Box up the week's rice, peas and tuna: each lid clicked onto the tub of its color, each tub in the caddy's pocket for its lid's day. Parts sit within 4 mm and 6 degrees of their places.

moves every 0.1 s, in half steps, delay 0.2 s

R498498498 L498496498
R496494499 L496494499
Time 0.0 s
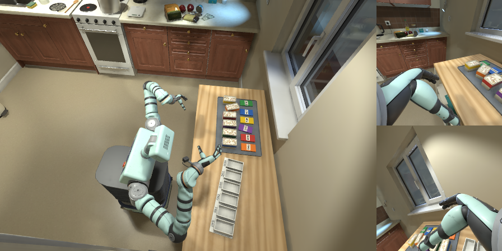C556 R530718362510524597599485494080t513490603i518589604m503590605e491767274 L500768473565575485491488401081t513510603i518411604m503411605e432766510

R494484499e491488498 L496486501e513494505
R492474500500500498500e483474495 L494476501500500498500e522488510
R490466500e479466496 L492468500e525476511
R492462500e479460496 L494462499e524466509
R494456499e477454499 L496456499e520458508
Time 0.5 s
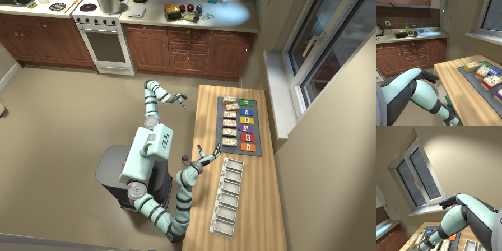C556 R529714362510524597599484494080t513490603i518589604m503590605e489763274 L499764473565574485491488401081t513510603i518411604m503411605e434765511

R498450498e478450502 L498450498e513450505
R498446498e478448504 L498446498e505442503
R498452498500500498500e480452504 L496450499e500444502
R496456499e482458504 L498454498500500498500e496448503
R498458498e484458503 L498458498e496448503
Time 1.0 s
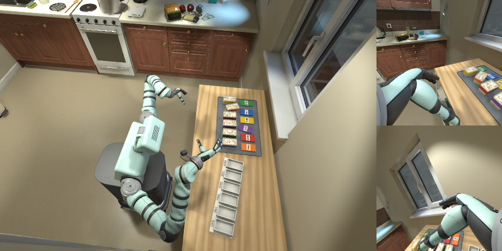C556 R528701363510524597598484494080t513490603i518589604m503590605e483749274 L499752473565574485491488401081t513510603i518411604m503411605e437752513

R498458498e482456504 L498458498e496446503
R498454498e482454504 L498452498e496442501
R498456498e485456505 L498454498e496444501
R500458498e485456505 L498456498e496446501
R500456498e485454505 L498454498e496446501
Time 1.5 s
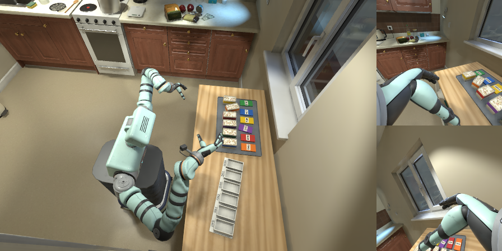C556 R528689363510524597598483495080t513490603i518589604m503590605e478736274 L499740473566574485491488401081t513510603i518411604m503411605e435737514

R498454498e485454507 L498454498e498446500
R500454498e487454507 L498454498e498446500
R500454498e487454507 L498452498e498446500
R498456498e487456507 L498452498e498446500
R498456498e489456506 L498454498e498448500
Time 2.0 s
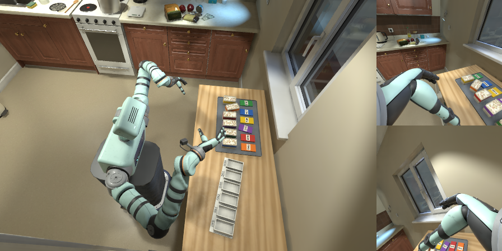C556 R528677363510524596598483495080t513490603i518589604m503590605e473723276 L499728473566574485491488401081t513510603i518411604m503411605e433723514

R500454498e489454508 L498452498e500448498
R500454498500500502500e489454508 L500452498e500448498
R500456498e489456506 L500456498e500450498
R500458498e491456506 L498456498e500452500
R500456498e491458506 L498456498e500452498
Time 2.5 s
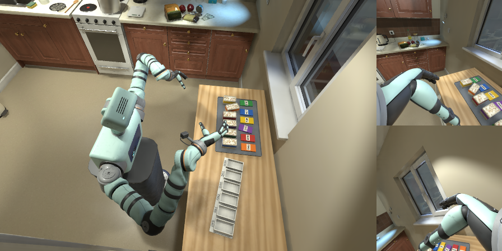C556 R528665363509524597599484495080t513490603i518589604m503590605e470711277 L499715473566574485491488401081t513510603i518411604m503411605e432708514

R498454498e493456506 L498454498500500502500e500450498
R498458498e493458506 L498456498e500454498
R500464498e495464505 L498462498e500460500
R502462498e495462505 L500460498e500460500
R500460498e495460503 L500458498e502458500
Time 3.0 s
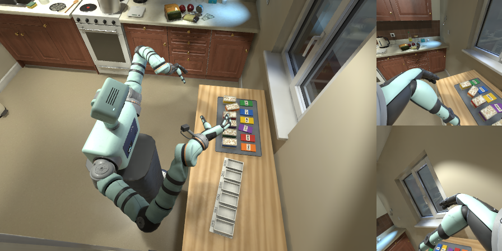C556 R529654363509524597599484495080t513490603i518589604m503590605e467698279 L499704473565575485491488401081t513510603i518411604m503411605e432695514

R498466498e494466501 L498466498e500460500
R498474498e494472499 L498474498e498464500
R500484498 L498482498e500480500
R500492498500500502500
hold
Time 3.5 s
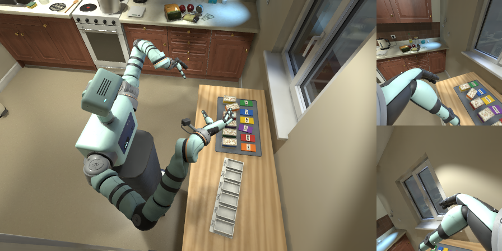C556 R529646363509524597599484495080t513490603i518589604m503590605e466689279 L500696473565575485491488401081t513510603i518411604m503411605e431685514

hold
hold
hold
hold
B499502496
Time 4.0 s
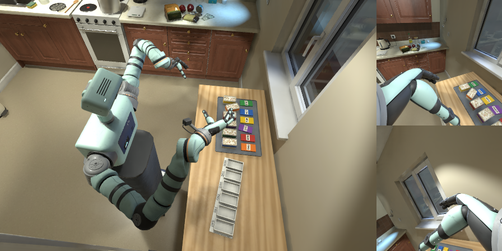C556 R530646362509524597599485495080t513490603i518589604m503590605e466688280 L500696473565575485491488401081t513510603i518411604m503411605e432684514

B498506489
R496496501 B497512480
B496517470
L498498509500500500500 B495522461
R498496509 B495527453
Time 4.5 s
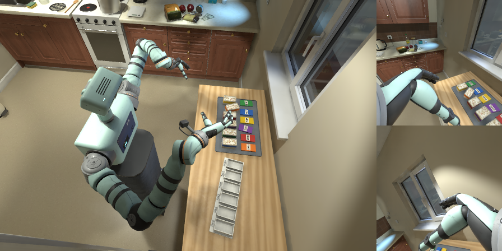C556 R528646359513524596598485490080t513490603i518589604m503590605e462688281 L503695471564575482486488402081t513510603i518411604m503411605e435684516

B494532446
B493535439
B492538433
B492541429
B492544425
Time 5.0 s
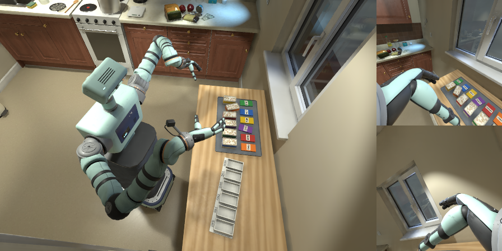C556 R521646353533524591594485470080t513490603i518589604m503590605e441688288 L519696468559575470467488406081t513510603i518411604m503411605e460684524

B491545422
B491546420
B492547420
B492546421
B491544423
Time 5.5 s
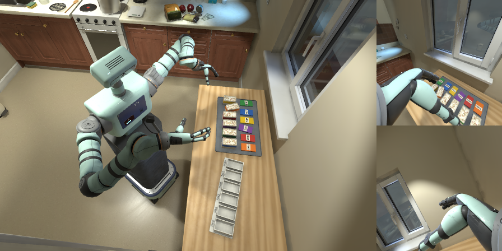C556 R508645347558524578581485444080t513490603i518589604m503590605e413688307 L540695457548575454441488420081t513510603i518411604m503411605e499684527

B492543426
B492541430
B493537435
B493534441
B494530448
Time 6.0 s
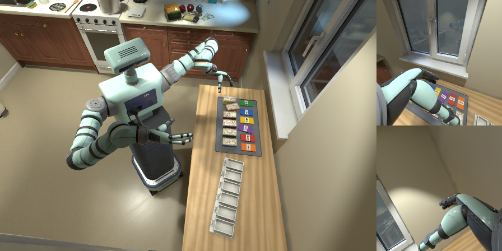C556 R495645344578524558562485423080t513490603i518589604m503590605e392688333 L557696441533575442421488440081t513510603i518411604m503411605e538684520

B495525456
B495521464
B496516472
L494496501 B498510482
B499505492
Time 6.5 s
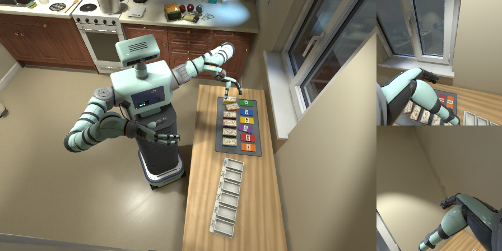C556 R487646344586524544548485414080t513490603i518589604m503590605e382688353 L564696428522575437412488455081t513510603i518411604m503411605e561684508

hold
hold
hold
hold
hold
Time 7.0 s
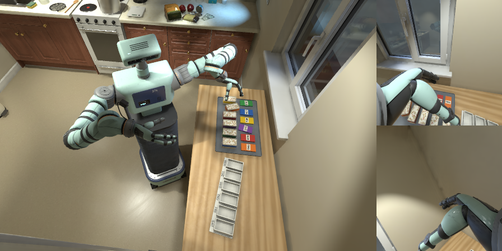C556 R485646343588524542546485413080t513490603i518589604m503590605e381688356 L565696426521575437410488457081t513510603i518411604m503411605e565684506

hold
L496498501500502500500
L494502499502506502500
L489506496505510505500
L487510495506514507500
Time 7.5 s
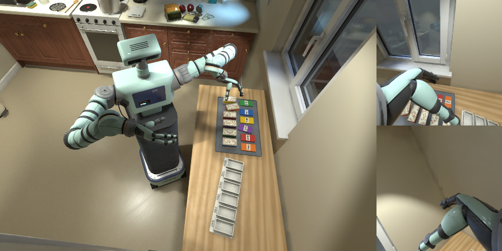C556 R486645344587524542546485413080t513490603i518589604m503590605e381688356 L565696426520575437410488458081t513510603i518411604m503411605e565684506

L484516493506520511500
L478520492507524515500
L471522490504530518500
L462524485502534522500
L452522483499538527500e497512515
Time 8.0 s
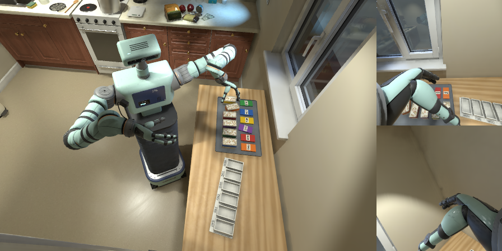C556 R485645344587524542546485413080t513490603i518589604m503590605e381688356 L560701424501580440405481474081t513510603i518411604m503410605e565686507

L441518481493540534500e496514519
L429512482488542541500e498520519
L421500481481542549500e500526518
L416484480472540555500e498528519
L414462481466536562500e498528519
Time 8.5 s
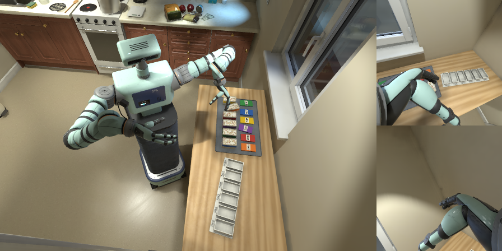C556 R485645344587524542546485413080t513490603i518589604m503590605e381688356 L543707418455569444413452510081t513510603i518411604m503410605e564690511

L421440483459530570500e498534519
L436418486454522577500e496534519
L459396488452512583500e496532519
L490382492449500590500e495538515
L529378494450486594500e495544515
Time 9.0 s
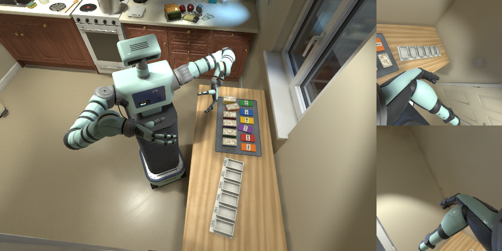C556 R485645344587524542546485413080t513490603i518589604m503590605e381688356 L521690413415506448462424553081t513510603i518411604m503410605e564697515

L571386496456476597500e495540513
L608406498463466599500e493538514
L639438500474458601500e496542511
L658474505486454603500e493540507
L665510509497454605500e493534507
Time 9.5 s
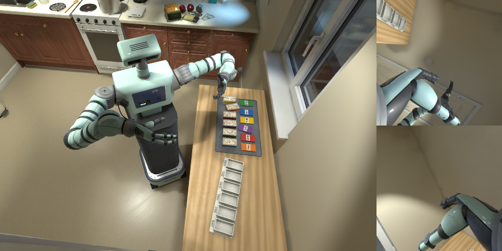C556 R485646344587524542546485413080t513490603i518589604m503590605e381688356 L540659411461423450510442581081t513510603i518411604m503410605e562707519

L660548512507456603500e495536505
L644580516514458599500e496532501
L618614519523462595500e496530499
L588630521531470592500e496528499
L558638523536476585500e496524501
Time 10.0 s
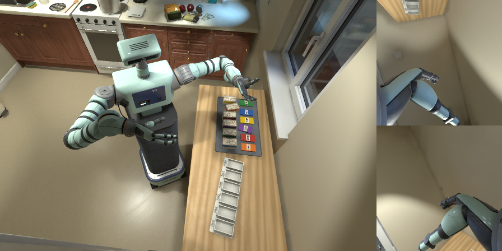C556 R485646344587524542546485413080t513490603i518589604m503590605e381688356 L586671414558434452523456587081t513510603i518411604m503410605e561717521

L530640527537482580500e496522499
L513650536536484585500e492532502
L513680554523474603500e480558502
L509698565509458616500e466580505
L492688561502454612500e460580502
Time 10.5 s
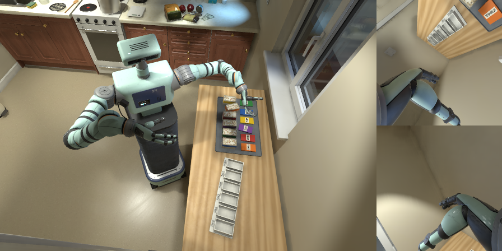C556 R485645344587524542546485413080t513490603i518589604m503590605e381688356 L600715422590514459543458580081t513510603i518411604m503410605e559726522

L471664549503456597500e459572500
L454640536505462585500e462564493
L452612524504468569500e466552493
L460586516502470551500e470542494
L476562511501474533500e474532495
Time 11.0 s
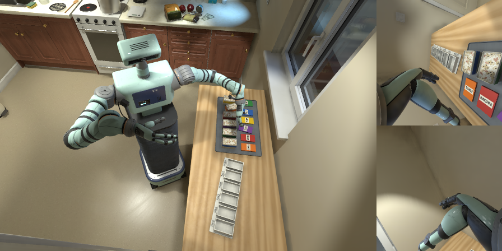C556 R486645344587524542546485413080t513490603i518589604m503590605e381688356 L593765436550586489530495595081t513510603i518411604m503410605e547748521

L489540506500478518500e483520495
L497520505500486510500e491510496
L498506502501494504500e496506499
L498500500500498500500e500502500
hold
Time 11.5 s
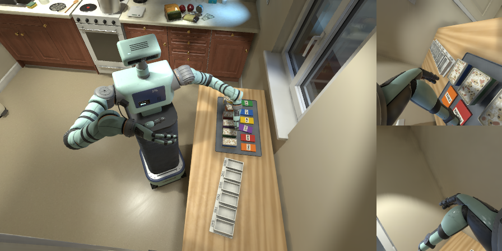C556 R485645344587524542546485413080t513490603i518589604m503590605e381688356 L588778438529596496512500599081t513510603i518411604m503410605e541756520

hold
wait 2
L496494503
L496492503
hold
hold
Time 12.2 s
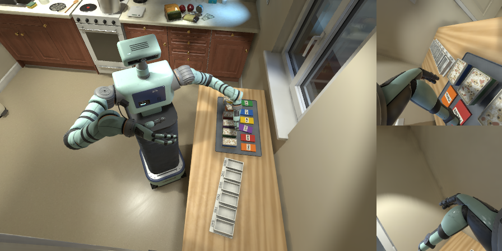C556 R485645344587524542546485413080t513490603i518589604m503590605e381688356 L588778438529596497511500599081t513510603i518411604m503410605e541756520

L498498502m500501500
L506504511t500494501i500506501m500506500
L519510523t500490501i500511501m500511500
L534522538t500489503i500507502m500505501
L549534551t500498500i500501500m500501500
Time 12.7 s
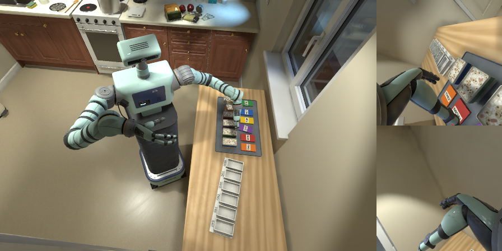C556 R485645344587524542546485413080t513490603i518589604m503590605e381688356 L589779440529596497512500599080t513507604i518415605m503414605e541756521

L555540558t500499500i500501500m500500499e487510498
L557542560t500488500i500509500m500506499e493512493
R496498501 L557544560t500502499i500499499m500502500e498508490
L557544560t500499500i500501500m500502501e505506487
L557544560t500504499i500497499
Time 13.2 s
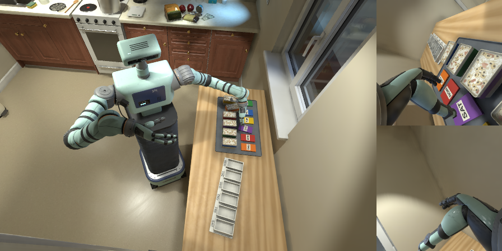C556 R485645344587524542546485413080t513490603i518589604m503590605e381688356 L604790454529596496512500599061t513496606i518424606m504421605e538757521

L555546558
L550544553
L542540545
L529530531
L514520518
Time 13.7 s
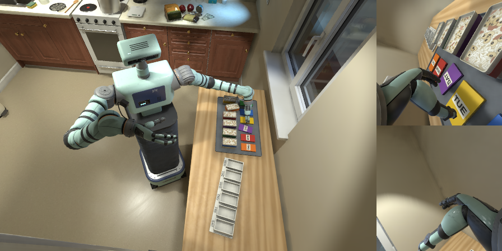C556 R485645344587524542546485413080t513490603i518589604m503590605e381688356 L619804470529596496512501599066t513499605i518421605m504422606e542758516

L506510509
L501502504
L498498502
hold
hold
hold
